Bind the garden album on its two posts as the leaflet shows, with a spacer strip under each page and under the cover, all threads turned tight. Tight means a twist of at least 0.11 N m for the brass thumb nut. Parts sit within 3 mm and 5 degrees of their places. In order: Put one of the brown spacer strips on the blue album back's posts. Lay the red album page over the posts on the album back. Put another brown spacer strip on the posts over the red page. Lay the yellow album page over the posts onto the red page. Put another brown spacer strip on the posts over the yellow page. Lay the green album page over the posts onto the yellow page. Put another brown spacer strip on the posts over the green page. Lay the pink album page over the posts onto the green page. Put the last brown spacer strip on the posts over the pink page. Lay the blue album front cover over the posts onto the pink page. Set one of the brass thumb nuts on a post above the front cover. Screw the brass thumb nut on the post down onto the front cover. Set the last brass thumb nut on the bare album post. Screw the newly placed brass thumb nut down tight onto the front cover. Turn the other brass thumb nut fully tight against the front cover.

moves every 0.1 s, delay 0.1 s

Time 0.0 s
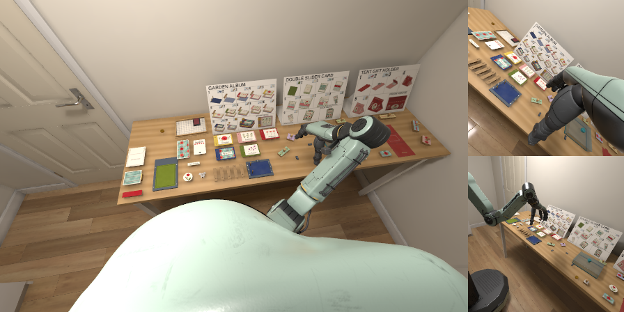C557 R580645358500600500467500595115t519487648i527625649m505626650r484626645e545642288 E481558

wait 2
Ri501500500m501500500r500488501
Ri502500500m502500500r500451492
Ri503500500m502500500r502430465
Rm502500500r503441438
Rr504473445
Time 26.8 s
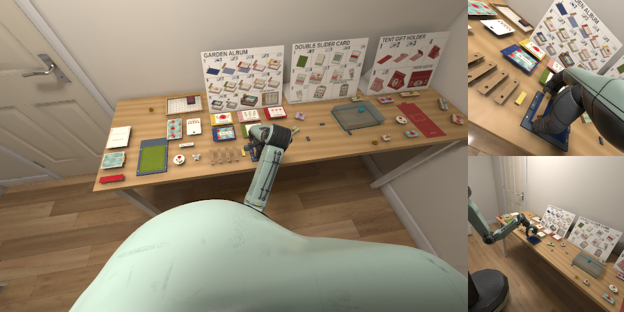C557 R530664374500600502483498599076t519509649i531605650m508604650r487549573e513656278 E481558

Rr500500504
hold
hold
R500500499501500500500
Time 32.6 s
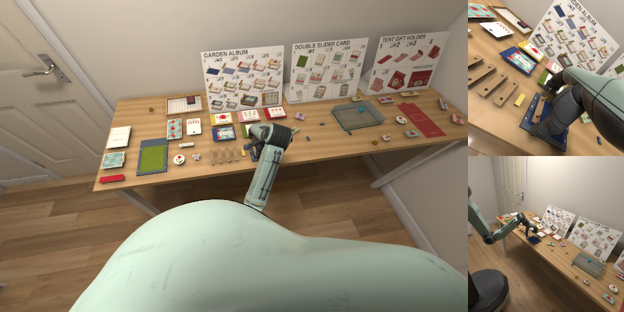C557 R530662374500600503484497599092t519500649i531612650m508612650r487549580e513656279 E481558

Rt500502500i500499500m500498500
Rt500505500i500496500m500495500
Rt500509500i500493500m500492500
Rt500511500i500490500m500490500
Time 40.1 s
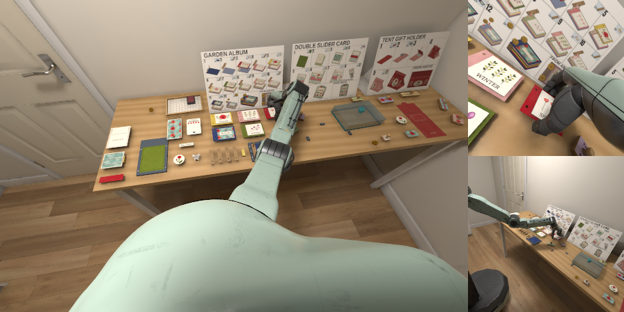C557 R559669437499600502484498599079t520507649i530606650m508605650r487549572e535613328 E481558

R500494500
R500486499
R499475495
R497469489
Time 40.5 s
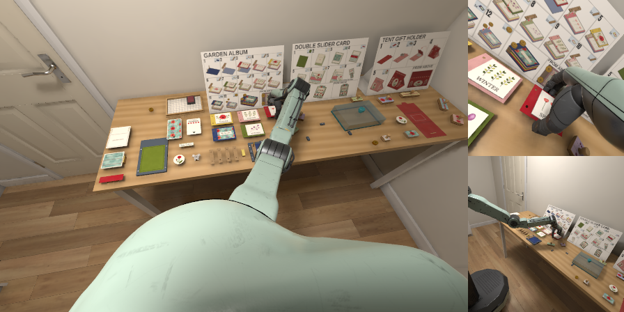C557 R559665436499600502484498599079t520507649i531606650m508605650r487550571e535613328 E481558

R493476480
R490487472
R489494466
R488497462
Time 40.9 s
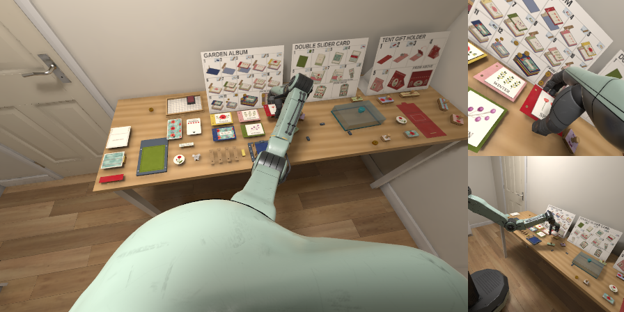C557 R556656427500600503484497599079t519507649i531606650m508605650r487550571e533622322 E481558

R486500458499499500500
R484501454
R483501450
R483501448
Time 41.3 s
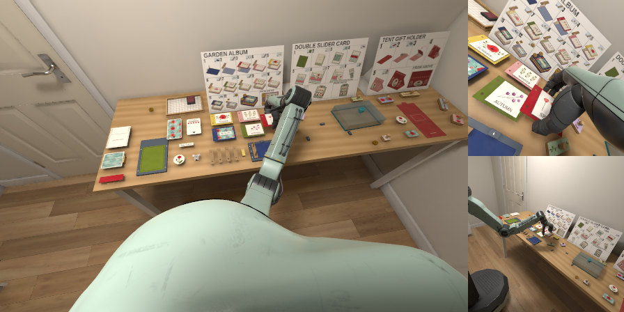C557 R550655407500600503483497599079t519507649i531606650m508605650r487550571e528636309 E481558

R483501448
R484502450
R485502454
R487505464
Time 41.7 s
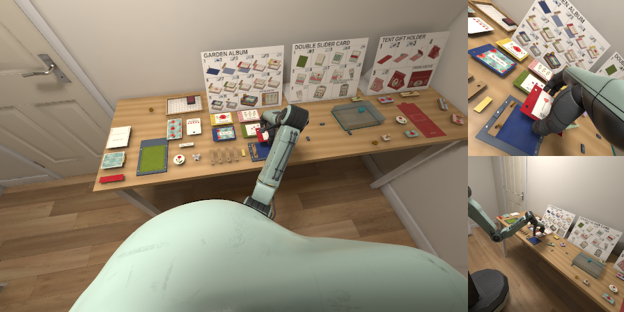C557 R543656385500600503483497599079t519507649i531606650m508605650r487550571e522648293 E481558

R491510474
R495512486
R498511495499499500500
R500507499499499500500
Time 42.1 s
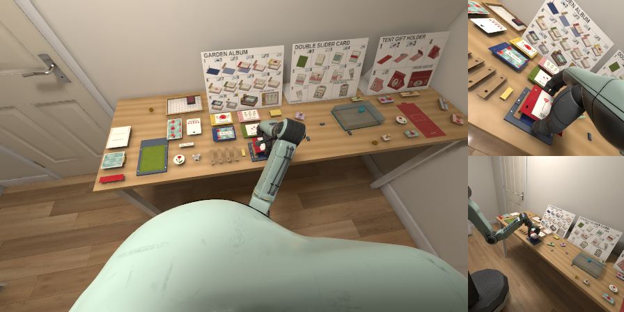C557 R539660375500600503483497599079t519507649i531606650m508605650r487550571e518653283 E481558

R500503500t499505500r500501499
hold
hold
hold
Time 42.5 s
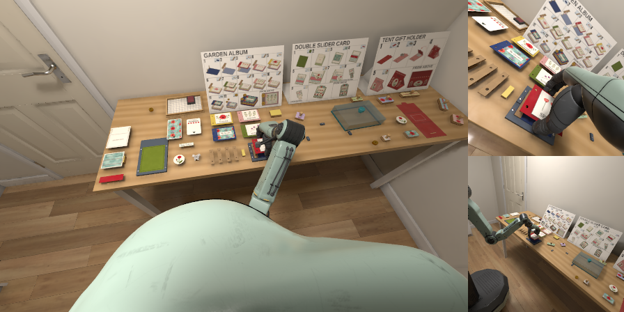C557 R539661375500600502482498598079t519507649i531606650m508605650r487551570e518654283 E481558

R500501500
R500503501
R500504501
R499503500
R499502500
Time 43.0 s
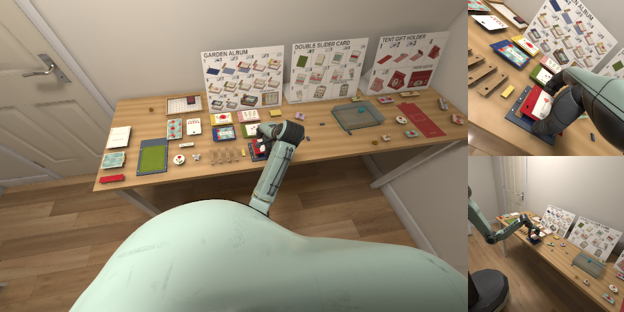C557 R539662376500600502482498598079t519507649i531606650m508605650r487551570e518654282 E481558

R499501501
hold
R499500499
R500501498
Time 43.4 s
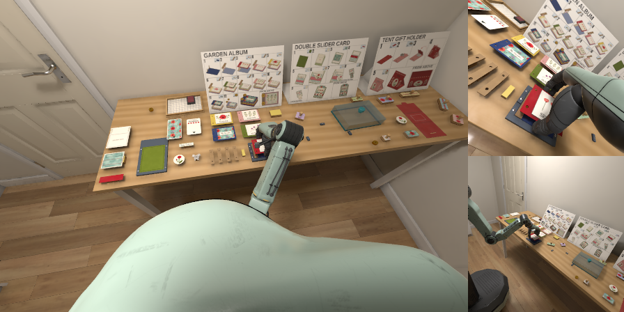C557 R539663376500600502482498598079t519507649i531605650m508605650r487551570e517654282 E481558

R501501498
R502500500
R502500501
R500500502
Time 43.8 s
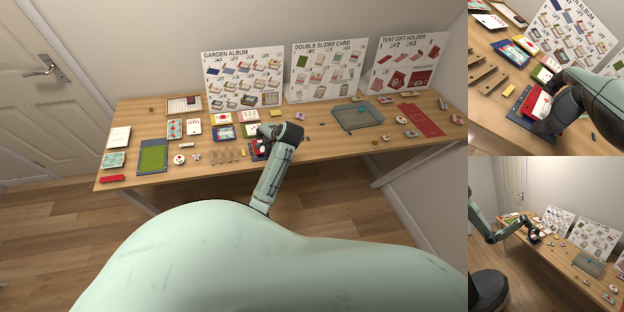C557 R539663375500600502482498598079t519507649i531606650m508605650r487551570e517654282 E481558

R499501501
hold
R500501499
hold
